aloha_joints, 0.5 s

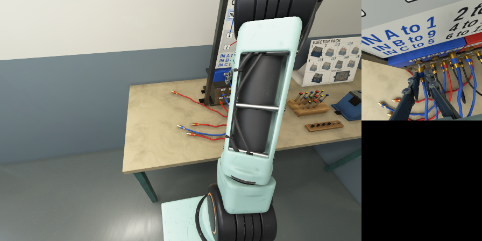R joints 7 29 -27 96 37 42 -53, 593 -232 229, 41 0 -91, 0 -100 0, 15. Torso joints 408. Base. Head -9 50. Camera -4 123 689, 63 -10 -77, -16 -99 0
[0.122, 0.499, -0.473, 1.670, 0.647, 0.738, -0.933, 0.11, 0.408, 0.000, 0.000, 0.000, -0.162, 0.881]

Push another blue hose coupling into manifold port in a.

[0.126, 0.547, -0.452, 1.605, 0.670, 0.714, -0.923, 0.00, 0.408, 0.000, 0.000, 0.000, -0.161, 0.880]
